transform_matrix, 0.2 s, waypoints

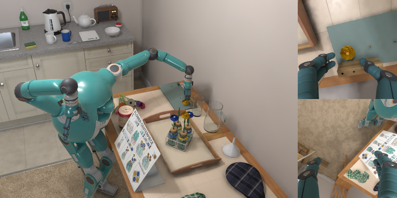R 283 -428 505, 0 0 -100, 0 100 0, 126, tips 0 -75 146, 12 74 147, -12 74 147. L 470 616 94, 0 0 -100, -53 85 0, 59, tips 0 39 145, 12 -38 147, -12 -37 146. Base. Camera 1044 -1218 1454, -35 72 -59, 89 46 2
right matrix: -1.000 0.001 0.001 0.283 0.001 1.000 0.001 -0.428 -0.001 0.001 -1.000 0.505; gripper: 0.126; thumb: 0.000 -0.075 0.146; index: 0.012 0.074 0.147; middle: -0.012 0.074 0.147
left matrix: -0.847 -0.532 -0.001 0.470 -0.532 0.847 -0.003 0.616 0.002 -0.002 -1.000 0.094; gripper: 0.059; thumb: 0.000 0.039 0.145; index: 0.012 -0.038 0.147; middle: -0.012 -0.037 0.146
base: 0.000 0.000 0.000

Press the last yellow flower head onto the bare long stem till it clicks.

right matrix: -1.000 0.001 0.002 0.283 0.001 1.000 0.000 -0.428 -0.002 0.000 -1.000 0.505
left matrix: -0.847 -0.532 0.000 0.470 -0.532 0.847 -0.002 0.616 0.001 -0.002 -1.000 0.094; gripper: 0.060; index: 0.012 -0.039 0.147; middle: -0.012 -0.038 0.146
